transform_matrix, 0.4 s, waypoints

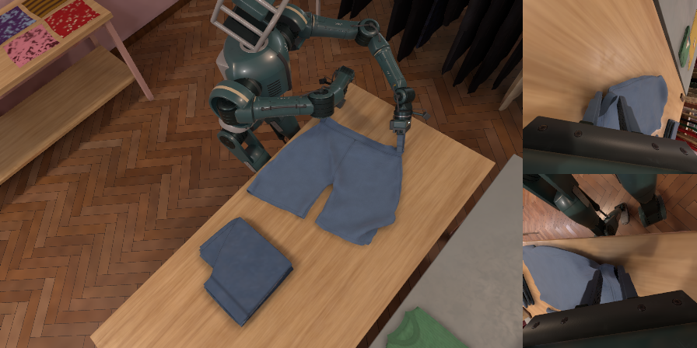R 277 81 830, -18 -45 -87, 8 88 -47, 28. L 614 51 838, 29 -62 -73, -8 -78 62, 28. Base. Camera 644 -841 2135, -33 37 -87, 87 47 -12
right matrix: -0.980 0.081 -0.180 0.277 0.156 0.877 -0.454 0.081 0.121 -0.474 -0.872 0.830; gripper: 0.028
left matrix: 0.955 -0.079 0.286 0.614 0.120 -0.777 -0.618 0.051 0.271 0.625 -0.732 0.838; gripper: 0.028
base: 0.000 0.000 0.000

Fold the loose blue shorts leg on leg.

right matrix: -0.980 0.082 -0.181 0.283 0.157 0.877 -0.454 0.096 0.122 -0.473 -0.872 0.858; gripper: 0.033
left matrix: 0.955 -0.079 0.286 0.604 0.119 -0.781 -0.613 0.071 0.271 0.620 -0.736 0.862; gripper: 0.033
